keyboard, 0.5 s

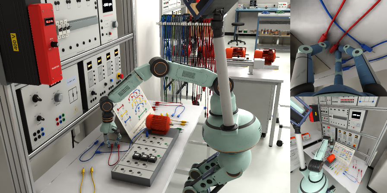R -229 856 1474, 0 100 0, -98 0 -17, 18, tips 0 -34 146, 7 4 147, -9 5 146. Base. Camera 881, -1 36 93, 100 3 0

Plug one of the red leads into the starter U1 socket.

> f14 thumb 0 1 1 index 1 0 2 middle 0 2 2
